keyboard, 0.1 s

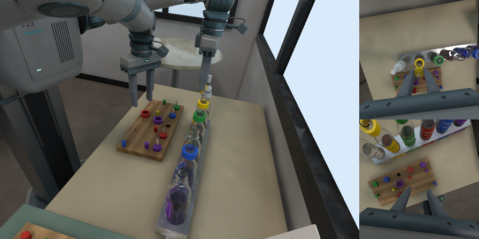R -101 371 615, -1 100 -1, -69 -1 -72, 55. L 107 292 619, -1 100 0, -24 0 -97, 31. Base. Camera 559, 6 59 81, 100 -9 0

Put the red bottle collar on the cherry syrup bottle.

R> a1 f12 w23 e2 L> d3 f4 x31
